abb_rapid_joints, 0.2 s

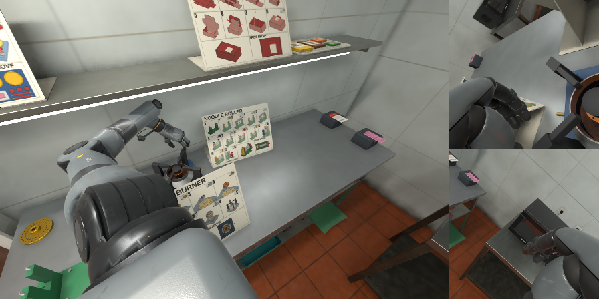R joints 45 99 -13 100 -85 82 -159, 510 -329 586, 0 0 -100, 100 0 0, 96, tips 17 -13 122, 29 106 123, 6 107 125, -18 107 121. L joints -29 66 31 65 110 -71 -102, 286 730 186, 19 20 -96, -71 70 0, 42, tips 17 -17 123, 26 -76 124, 6 -76 125, -13 -41 67. Torso joints 858. Base. Head 54 43. Camera 98 68 768, 43 60 -68, 81 -58 0
T_ROB_R: MoveAbsJ [45.2,99.4,-13.4,100.1,-85.2,82.5,-159.1], vmax, fine, tool0;
T_ROB_R: g_MoveTo 96.0;
T_ROB_R: Set_thumb [16.8,-12.7,121.9];
T_ROB_R: Set_index [29.1,106.0,123.5];
T_ROB_R: Set_middle [5.6,107.0,124.6];
T_ROB_R: Set_ring [-18.0,106.8,121.1];
T_ROB_L: MoveAbsJ [-28.9,66.4,31.1,65.4,110.5,-71.4,-101.8], vmax, fine, tool0;
T_ROB_L: g_MoveTo 42.3;
T_ROB_L: Set_thumb [17.1,-17.0,123.5];
T_ROB_L: Set_index [26.2,-75.8,124.5];
T_ROB_L: Set_middle [5.6,-75.9,124.6];
T_ROB_L: Set_ring [-13.1,-40.7,66.8];
Set_torso [858.1];
Set_base [0.0,0.0,0.0];
Set_head [54.5,42.9];

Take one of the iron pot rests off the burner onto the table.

T_ROB_L: MoveAbsJ [-29.0,66.5,31.1,65.6,110.3,-71.2,-101.4], vmax, fine, tool0;
T_ROB_L: g_MoveTo 41.9;
T_ROB_L: Set_thumb [17.2,-17.0,123.4];
T_ROB_L: Set_index [26.1,-76.0,124.3];
T_ROB_L: Set_middle [5.6,-75.9,125.1];
T_ROB_L: Set_ring [-13.0,-40.2,66.3];
